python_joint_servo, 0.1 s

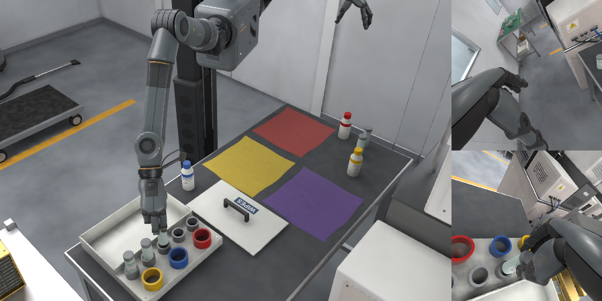R joints 0 126 -82 89 67 9 88, 209 -827 147, -2 0 -100, 51 -86 -1, 21, tips 17 28 123, 25 65 125, 6 65 124, -14 42 57. L joints 57 114 -38 141 89 -63 57, 478 266 360, -1 -1 -100, -100 0 1, 96, tips 17 13 122, 29 -106 123, 6 -107 125, -18 -107 121. Torso joints 689. Base. Camera 700 -1469 1039, -32 71 -63, 91 41 0
right.servo_j([0.006, 2.196, -1.434, 1.555, 1.174, 0.165, 1.528])
right.gripper.move(0.021)
right.move_thumb(0.017, 0.028, 0.123)
right.move_index(0.025, 0.065, 0.125)
right.move_middle(0.006, 0.065, 0.124)
right.move_ring(-0.014, 0.042, 0.057)
left.servo_j([0.996, 1.984, -0.667, 2.469, 1.552, -1.099, 0.989])
left.gripper.move(0.096)
left.move_thumb(0.017, 0.013, 0.122)
left.move_index(0.029, -0.106, 0.123)
left.move_middle(0.006, -0.107, 0.125)
left.move_ring(-0.018, -0.107, 0.121)
torso.move(0.689)
base.move(0.000, 0.000, 0.000)

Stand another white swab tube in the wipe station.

right.servo_j([-0.023, 2.189, -1.407, 1.551, 1.142, 0.146, 1.553])
right.gripper.move(0.006)
right.move_thumb(0.018, 0.035, 0.122)
right.move_index(0.025, 0.060, 0.124)
right.move_middle(0.006, 0.063, 0.123)
right.move_ring(-0.013, 0.042, 0.057)
left.servo_j([0.996, 1.983, -0.667, 2.469, 1.552, -1.100, 0.990])
